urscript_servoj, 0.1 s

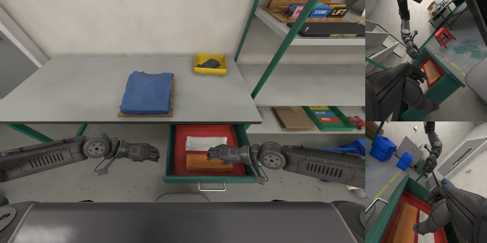R joints 58 81 -102 137 82 -15 -35, 290 -144 164, 8 27 -96, 26 92 28, 55, tips 12 5 104, 17 73 105, 3 73 105, -10 73 102, -23 73 92. L joints 49 78 -85 137 92 -32 -50, 289 141 174, 7 -19 -98, 1 98 -19, 55, tips 12 -6 105, 17 -73 105, 3 -74 105, -11 -73 102, -23 -75 92. Torso joints 663. Base. Head 0 54. Camera 125 0 685, 58 0 -82, 0 -100 0
servoj([1.0206, 1.4192, -1.7813, 2.3984, 1.4396, -0.2641, -0.6133]) # right
rq_move(79) # right
set_thumb([0.012, 0.005, 0.104]) # right
set_index([0.017, 0.073, 0.105]) # right
set_middle([0.003, 0.073, 0.105]) # right
set_ring([-0.010, 0.073, 0.102]) # right
set_little([-0.023, 0.073, 0.092]) # right
servoj([0.8638, 1.3588, -1.4756, 2.3868, 1.5988, -0.5576, -0.8772]) # left
rq_move(82) # left
set_thumb([0.012, -0.006, 0.105]) # left
set_index([0.017, -0.073, 0.105]) # left
set_middle([0.003, -0.074, 0.105]) # left
set_ring([-0.011, -0.073, 0.102]) # left
set_little([-0.023, -0.075, 0.092]) # left
set_torso([0.663])
set_base([0.000, 0.000, 0.0000])
set_head([-0.0015, 0.9510])

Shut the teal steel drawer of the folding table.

servoj([0.8812, 1.4572, -1.7291, 2.4380, 1.0098, -0.1497, -0.2285]) # right
set_thumb([0.013, 0.005, 0.105]) # right
set_ring([-0.011, 0.073, 0.102]) # right
set_little([-0.024, 0.075, 0.092]) # right
servoj([0.8638, 1.3592, -1.4757, 2.3878, 1.5976, -0.5574, -0.8761]) # left
rq_move(80) # left
set_thumb([0.012, -0.005, 0.105]) # left
set_ring([-0.010, -0.074, 0.102]) # left
set_base([0.000, 0.000, -0.0001])
